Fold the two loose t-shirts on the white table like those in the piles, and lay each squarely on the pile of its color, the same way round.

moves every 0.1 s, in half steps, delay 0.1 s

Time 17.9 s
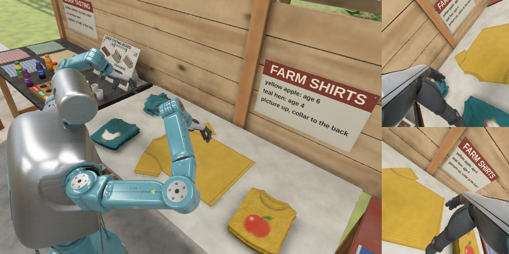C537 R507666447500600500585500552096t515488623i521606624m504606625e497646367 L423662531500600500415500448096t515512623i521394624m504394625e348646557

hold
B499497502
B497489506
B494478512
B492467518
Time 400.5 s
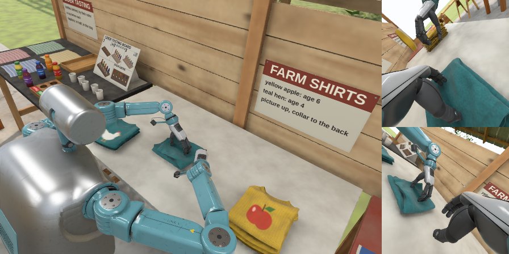C537 R516702453507590542517457589045t515517624i521577626m504576625e521664340 L492720498500600500424500565080t515501624i521406626m504406625e406672502

hold
L500504502
hold
hold
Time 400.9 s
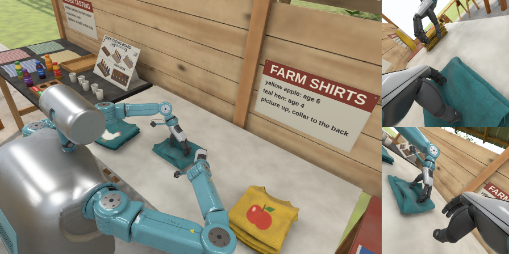C537 R516702453507590542517457589045t515517624i521577626m504576625e521664340 L492721498501600500424501565080t515501624i521405626m504406625e406673502

L500502500
hold
L500504500
hold
hold
L500502500i499501499
Lt501500500
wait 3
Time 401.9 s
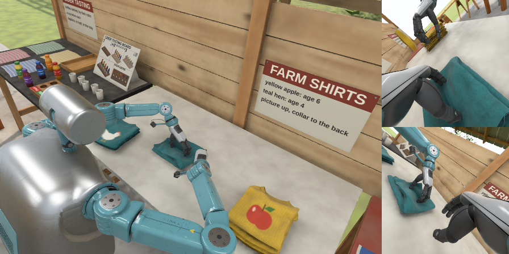C537 R516702453507590542517457589045t515517624i521577626m504576625e521664340 L492722498501600500424501565080t515501624i520406625m504406625e406673502

Li500500501
L500502500500494500500i501500501
L500502500500488500500
L500504500500480502500
L500504500500474502500
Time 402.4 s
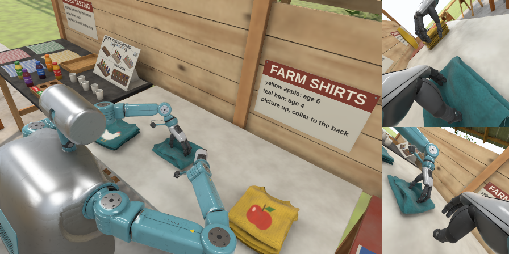C537 R516702453507590542517457589045t515517624i521577626m504576625e521664340 L492722498501600500420501560080t515501624i521406626m504406625e405673503

L500502502500468500500
L498502502500464500500i500499500m499500500
L498504502500460500500
L500504500500460500500
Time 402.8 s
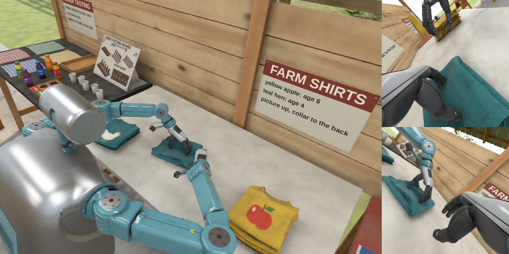C537 R516702453507590542517457589045t515517624i521577626m504576625e521664340 L492722498500600500410500543080t515501624i521406626m504405625e400672506

L500502502500460500500
L500502500498462500500
L500504502498462500500
L500502502500460500500t501499500i499500499
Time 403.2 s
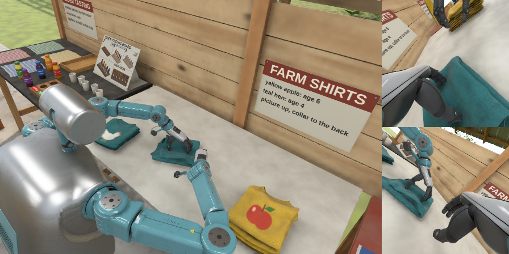C537 R516702453507590542517457589045t515517624i521577626m504576625e521664340 L492722498501600500401501513080t515501624i521405626m504405625e397670509

L500504500500460500500
L500504500500460500500t501499501
L500502500500462502500m500501500
L500504500500462502500i500501501
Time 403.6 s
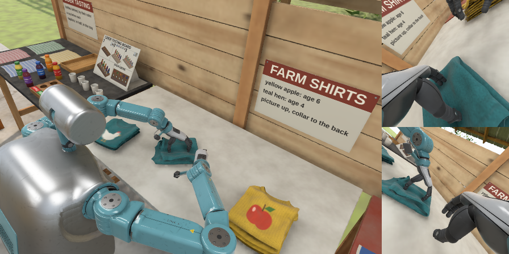C537 R516702453507590542517457589045t515517624i521577626m504576625e521664340 L492722498501600500401501485080t515500625i521405625m504405625e396668509

L500504500500460500500t501500500
L498504502500460500500
L498504500500460500500t501501500i501501500
L500504500500460500500t501497500i500504500m500503500
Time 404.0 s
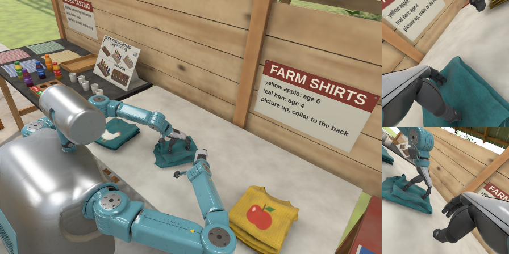C537 R516702453507590542517457589045t515517624i521577626m504576625e521664340 L492722498501600500409500458079t515500625i521406626m504406625e398668508

L500502500500460502500t501492501i500507501m500504501
L500502500500462502500t501490501i500507501
L500504500500466500500t501494500i500504500m500503500
L500504502500472500500t501499500i500501500m500501500
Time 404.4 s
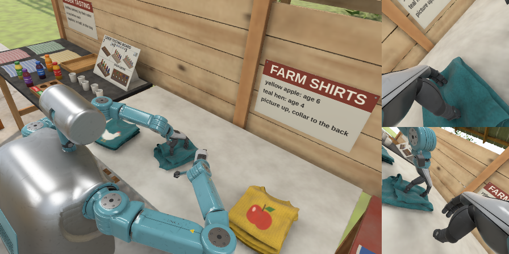C537 R516702453507590542517457589045t515517624i521577626m504576625e521664340 L492722498500600500424500436069t514495625i521412626m504409626e402668505

L500504502500480500500m500501500
L500504500500488500500t501501500m500502500
Lt501501499i500500499
Lt501502499m499501500
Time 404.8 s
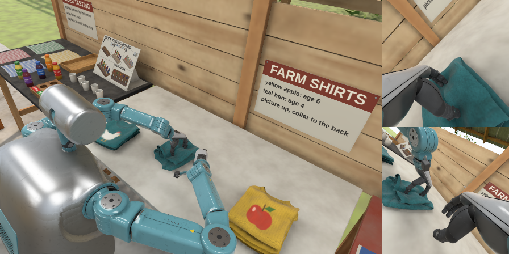C537 R516702453507590542517457589045t515517624i521577626m504576625e521664340 L492722498501600500432500427068t514495625i521412626m505411625e405669504

L500504500500498502500
Lt501500500i500501500m499502500
Lt501499500
L498502500500498500500
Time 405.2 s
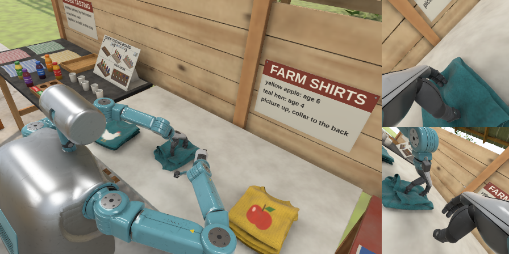C537 R516702453507590542517457589045t515517624i521577626m504576625e521664340 L492722498500600500432500426069t514497624i521412625m504411625e405669503

L498502500500492500500m500502500
L500502502500486500500i500501500
L500504500500484500500m500502500
L500504500500484500500i500501500
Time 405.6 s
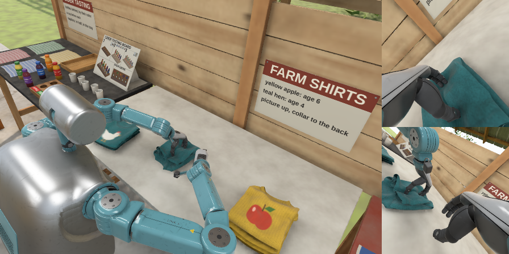C537 R516702453507590542517457589045t515517624i521577626m504576625e521664340 L492722498501600500437501422068t514496624i521413625m504413625e406669503

L500502500t501499500
hold
L500502500500498500500i500501500
hold
Lt501498500
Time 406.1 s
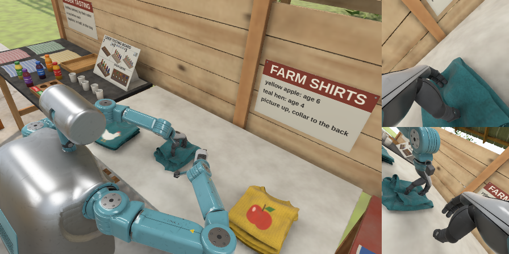C537 R516702453507590542517457589045t515517624i521577626m504576625e521664340 L492722498501600500442501419067t514496624i521414625m504413625e407669502

Lm500502500
B499500500
Li500501500 B493500500
B481500500
Li500502500 B467500500
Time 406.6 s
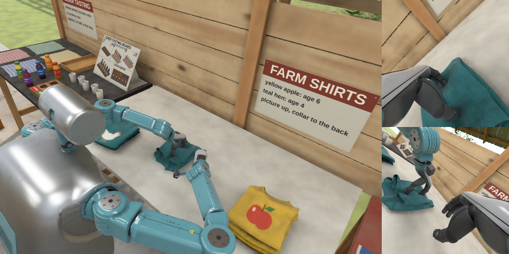C537 R515702452507590542517457589045t515517624i521577626m504576625e520664339 L491722497501600500442501418065t514494624i521414625m504414625e407669501

Lt501499500m500502500 B455500500
B447500500
Lm500502500 B441500500
Li500502500m500502500 B438500500
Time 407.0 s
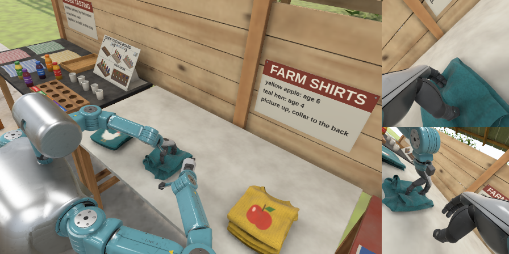C537 R504702439507590542517457589045t515517624i521577626m504576625e508664326 L479722484501600500442501418063t515493624i521415625m504414625e395669487

B439500500
Lt500499500m500502500 B444500500
L500504502m500502500 B451500499
B460500499
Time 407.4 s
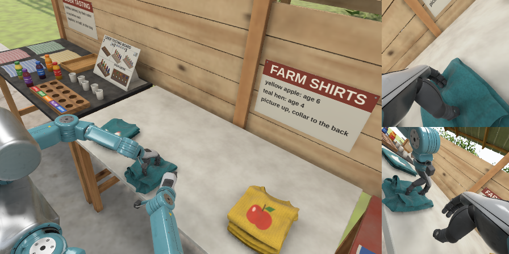C537 R484702417507590542517457589045t515517624i521577626m504576625e491664306 L460722462501600500442501418061t515492624i521416625m504416625e377669468

Li500501500 B472500500
Lm500502500 B485500500
hold
Li500501500
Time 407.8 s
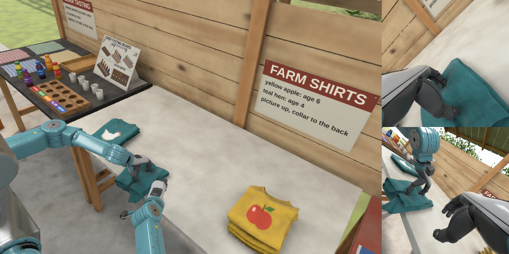C537 R477702409508590542517457589045t515517624i521577626m504576625e481664296 L452722454501600501442501419060t515492624i521417625m504416625e368669458

hold
Lt500498500i500501500
hold
hold
L500500500
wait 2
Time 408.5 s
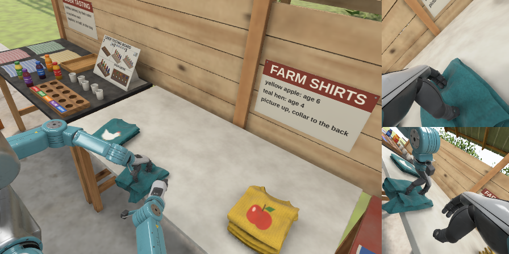C537 R477702409507590542517457589045t515517624i521577626m504576625e482664296 L453722454501600500442501419059t515492624i521418625m504418625e368669458

Lm500501500
Lm500500501
Lt500503501i500495501m500495501
Lt500507501i500490501m500490501
Lt500509501i500488500m500488500
Lt500508499m500490499
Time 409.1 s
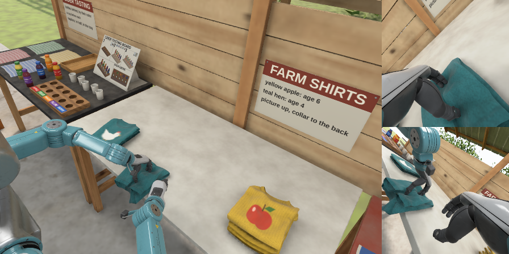C537 R477702409507590542517457589045t515517624i521577626m504576625e482664296 L453721454501600500442501419070t515497625i521411626m504411626e368669458

Lt500505499m500493499
Lt501504499m500495499
R498500502 Lm500496500
Lt501503500i500499500m500497500
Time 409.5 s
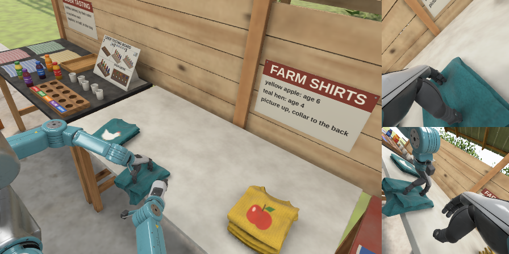C537 R477702409507590542517457589045t515517624i521577626m504576625e482664296 L453722454501600500442501419084t515503624i521405626m504403625e368669458

R498500502
Lt500502500i500499500m500498500
R498500502
Lt500502500i500499500
R498500502
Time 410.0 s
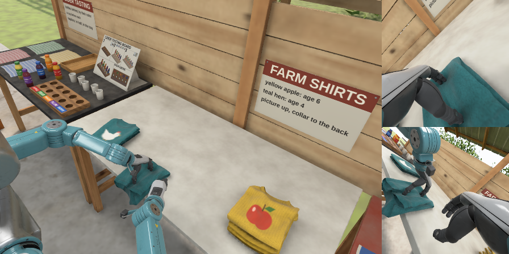C537 R477702410507590542517457589045t515517624i521577626m504576625e482664296 L453722454501600500442501419087t515505624i521404625m504401625e368669458

R498500502 L500500500t500501500
R498500504 Lm500499500
R498500504 Lt500500501m500500501
R498500502 L500500500
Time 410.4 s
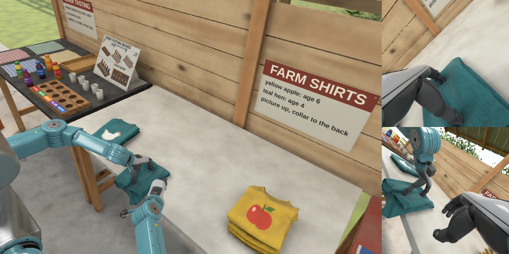C537 R476702410507590542517457589045t515517624i521577626m504576625e482664297 L453721454501600500442501419088t515505624i521403625m504401625e368669458

R498500502 L500498500
R498500504 L500498500t500493501i500504501m500502500
R498500504 L500494500t500485501i500509501m500505499
R496500504 L500488500502502500500t500479501i500513501m500507500
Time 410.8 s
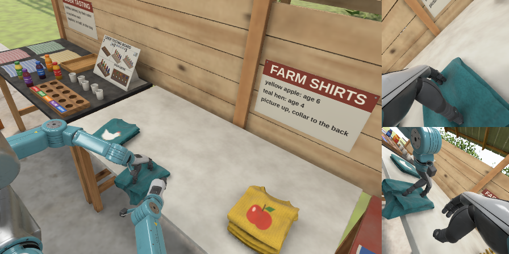C537 R476702411507590542517457589045t515517624i521577626m504576625e482664298 L453721454501600500442501419086t515504625i521404626m504402626e368669458

L498480500502504498500
R496500504 L498472500502506498500t500491499i500506500m500505500
R496500504 L496464502504504498500t500498499
R496500504 L496462500504504498500t500506500i500496500m500499500
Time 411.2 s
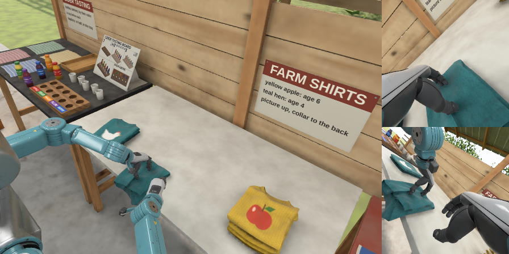C537 R475702412507590542517457589045t515517624i521577626m504576625e482664299 L452718454502600501441502420057t515485626i521416627m504409626e367667459

R496500504 L496462500502504498500t500514499i500491499m500496500
R496498506 L496468500502506500500t500516499i500490499m500495500
R494500506t500499500i500501500m500501500 L492474501504506496500t500511499i500494499m500498500
R493500509504504500500 L490480501507510489500t500505499
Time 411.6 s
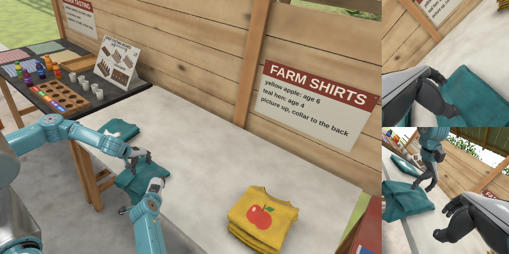C537 R474702413507590542517457589045t515517624i521577626m504576625e483664300 L452709454503600504437505422072t515495625i521409626m504407625e366663460

R489500513508506497500t500498500i500502500m500503500 L486484501511512485500t500499500i501500500e467492522
R485498519508506497500 L482488501513514485500t500492501i500505501m500503500
R482498523508506497500t500497500i500503500m500503500 L476490504513514485500t500501500i500499500m500500499
R478498528508506497500 L472490504513514483500t500496500i500503500m500502500
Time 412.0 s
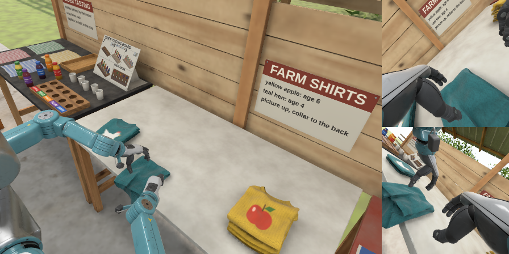C537 R472701416510589545519454586048t515516624i521578626m504579626e483666303 L449706455513599510432516428074t515497625i521408626m504407625e360662465

R474500530508504497500t500497500i500503500m500502500 L470490504513514483500t500503499i500498499
R474500532506504498500 L470490502513514483500t500501500i500499500
R474498534506506498500t500497500i500503500m500502500 L468492504513514485500t500494500i500504500m500504500
R474498536508506497500i500502500 L468494504513514485500t500499500i500501500m500501500
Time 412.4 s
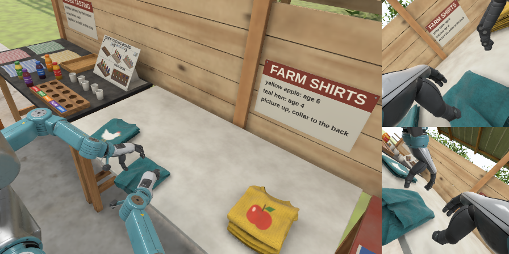C537 R467701422513586549522449583054t515513624i521581626m504581626e484670310 L443703456526595518428532438073t515497625i521408626m504409625e349663470

R472500534508506497500t500497500i500503500m500503500e501516546 L468494504511514483500t500494500i500504500m500502500
R474500532508506497500 L470494504511516483500t500502500i500499500
R476498530508506497500t500497500i500502500m500503500 L472496504513516485500t500496500i500503500m500503500
R480500525508506497500 L474496504513514485500t500502500i500501500m500501500e451508509
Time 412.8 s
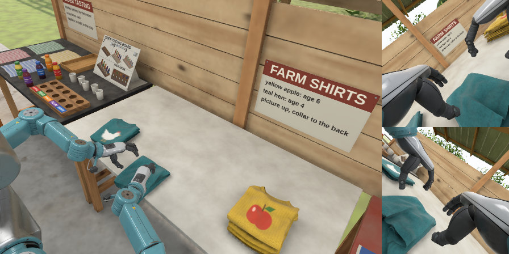C537 R462701428516583553524445580059t515510624i521584626m504583625e484674320 L438702456538590522427544448066t515493625i521411626m504411625e338666473

R483500521506506498500t500497500i500503500m500503500 L478498501513514483500t500500499m500501500e452510507
R485498515506506498500i500502500 L484498503513514483500t500494500i500504500m500503500
R491500511506504498500 L490502503509512487500t500500499i500501500m500501500
L496500500t500502500m500499500
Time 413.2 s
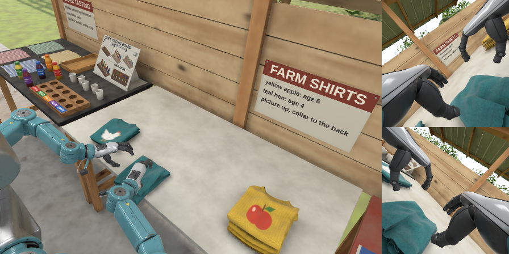C537 R458700434520580557527440575065t515507624i521587626m504587625e483678327 L433700457552581526428559463063t515492625i521413626m504413625e328668475

L498500500502502498500i500498500
hold
L500500500
hold
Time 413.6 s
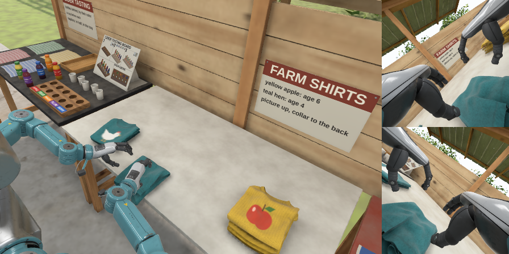C537 R458700435521579558527439574066t515507624i521587626m504587625e483679328 L432700458556579527429562466066t515493625i521413626m504413625e326670475

hold
R500500502 L502500500
L504500502
hold
R502500500 L500500500
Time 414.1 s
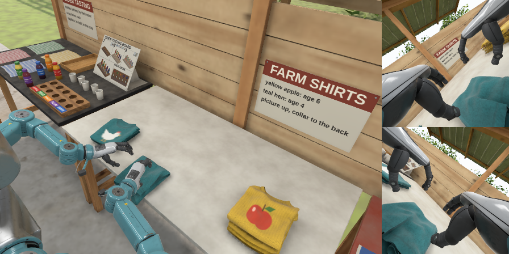C537 R458700435521579558527439574066t515507624i521587626m504587625e483679328 L433700458555579527429562466066t515493625i521413626m504413625e326670475

hold
hold
B492500500
B478500500
B462500500
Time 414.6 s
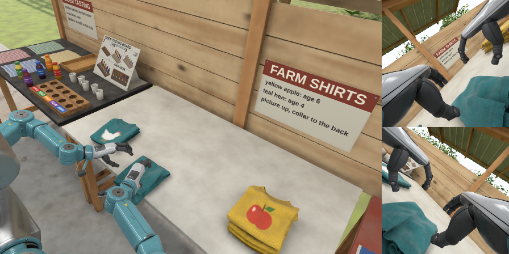C537 R457701434521579557527439574066t515507624i521587626m504587625e482679327 L432701456555579526429561466066t515493625i521413626m504413625e326670474

B454500500
B454500500
B463500500
B478500500
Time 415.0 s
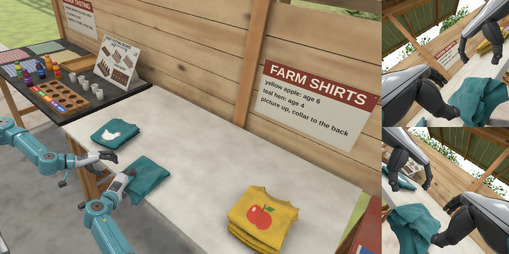C537 R445700421521579558527438574066t515507624i521587626m504587625e470679314 L420700443556579527429562466066t515493625i521413626m504413625e313670461

hold
hold
hold
hold
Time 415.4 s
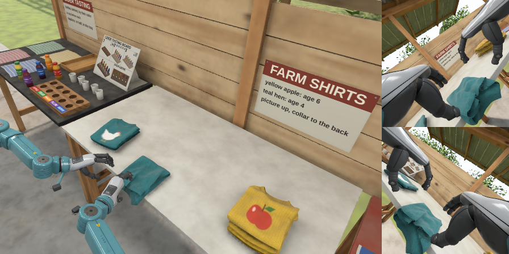C537 R441701417521579558527439574066t515507624i521587626m504587625e466679309 L416701439555579527429561466066t515494625i521413626m504413625e310670456

hold
hold
R500506500504500498500t500498500i500502500m501502500 L500506500502500496500t500502500i500498500m500498500
R500510498510500497500 L498510500503500492500t500503500i500497500m500497500
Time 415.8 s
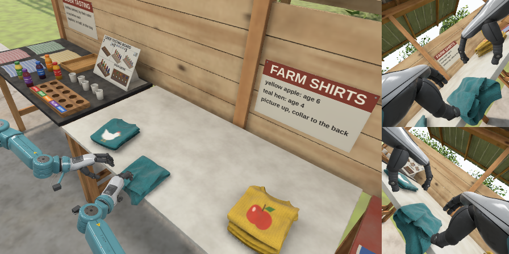C537 R442700417521579558527438574066t515506624i521587626m504587625e466679310 L417700439556579527429562466066t515494625i521413626m504413625e310670457

R500514496512500497500t500497500i500503500m500503500 L496514498505500490500t500503500i500497500m500497500
R500514496512500495500 L496516498505500488500t500503500i500497500m500497500
R498518496512500495500t500496500i500503500m500503500 L496520498505500488500t500503500m500497500
R498522496512500495500t500497500 L496520500505500490500t500504500i500497500m500497500
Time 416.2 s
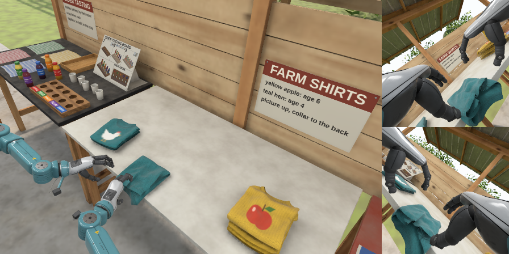C537 R441703416523573564525432569072t515504624i521590626m504590625e465683307 L416703439562573529434568468073t515497625i521409626m504409625e308675456

R500522496512500495500t500496500i500504500m500503500 L496522500505500490500
R500522496512500495500t500498500 L496522500505500488500t500503500i500497500m500497500
R500524496512500497500t500497500i500503500m500504500 L496524500505500488500t500502500i500497500
R500524496512500497500i500502500 L496524498505500490500t500503500i500496500m500496500
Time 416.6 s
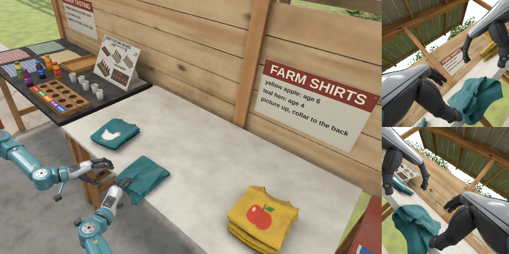C537 R441707416525567570523426563079t515500624i521594626m504593625e463689305 L415707439567567532439574471079t515501625i521406626m504406625e306681455

R500524496512500495500t500497500i500503500m500503500 L496524498505500490500e497522492
R500524498512500495500m500502500 L496524498505500490500t500503500i500497500m500497500
R500524498512500495500t500497500i500503500m500503500 L498522500505500488500m500498500
R500522498510502495500e492518497 L498522500505500488500t500502500m500498500
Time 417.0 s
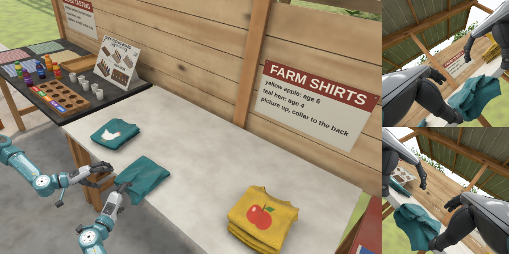C537 R441712415527560575521420557085t515497624i521597626m504597626e461695302 L415712439572560535445580474087t515504625i521402626m504402625e305686453

R500522498510500495500t500498500i500502500m500502500 L498522500505500490500
R502522500510500497500t500498500m500502500 L498522500505500490500t500501500i500499500m500499500
R500524498510500497500 L500522502503500490500
R500524500512500495500 L500524502503500492500t500501500m500499500
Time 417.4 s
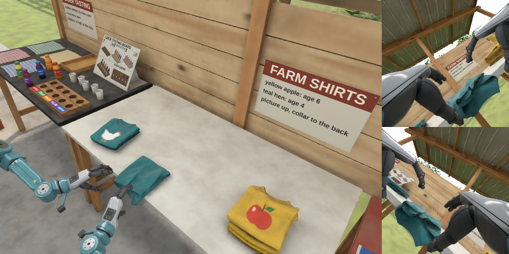C537 R442717415529553580518415550092t515494624i522600626m504600626e459699301 L415716439577552537453585478091t515506624i521400626m504400626e305692451

R502526500510500495500 L498524502505500492500
R502528500510500497500i500501500m500501500 L498526502505498490500m500499500
R502526500510500497500 L500524502505498490500
R500526500510500495500t501499500 L500524500503500490500t500501500i500499500m500499500
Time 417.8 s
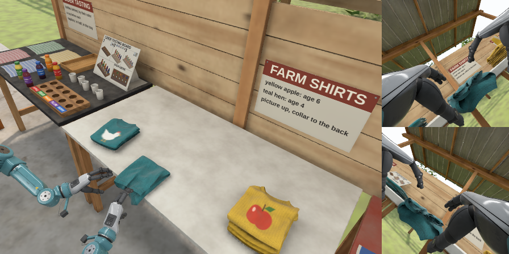C537 R442722415531546583516411543093t515493624i522601626m504601626e456704301 L414721440580545539459589480093t515507624i521399626m504400626e305697449

R502524500510500495500 L500522502503500490500e510512493
R502524498510500497500i500501500m500501500 L500520502505500490500m500499500
R502520500510500497500 L500518500505500492500
R500518500510500495500t500499500 L498518500503500492500i500499500m500499500
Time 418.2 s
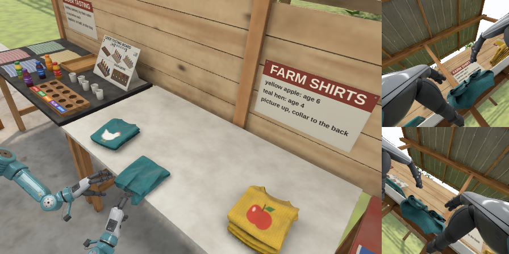C537 R442727415532539587513408536095t515492624i522602625m504602626e453708301 L415726440583538540466593483094t515508624i521398626m504399626e307700447

R500514500510500495500 L500514500503500490500
R500510500510500497500 L502510502505500490500
R500506500
hold
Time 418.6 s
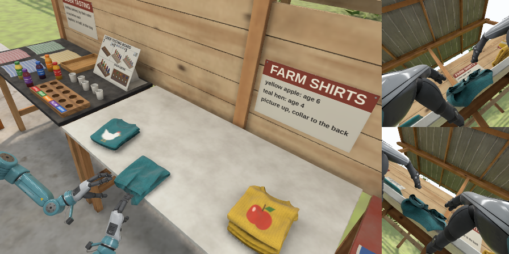C537 R442729415533532589511405530096t515491624i522602625m504602626e451711303 L415728440586531541472595486095t515508624i521399626m504398626e308703445

hold
hold
R502500504502500500500 L504500502
R505500508 L508500503
R505500512 L510500505
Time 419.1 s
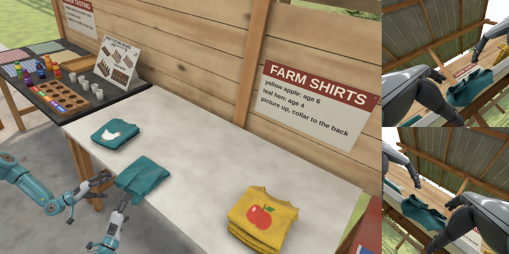C537 R442729416533531589511405529096t515491624i522602625m504602626e450711303 L415728440586531541472595486095t515508624i521399626m504398626e309704444

R505500512 L509500507
R505498512 L509500507
R507498510 L510500505
R507500510 L510500505
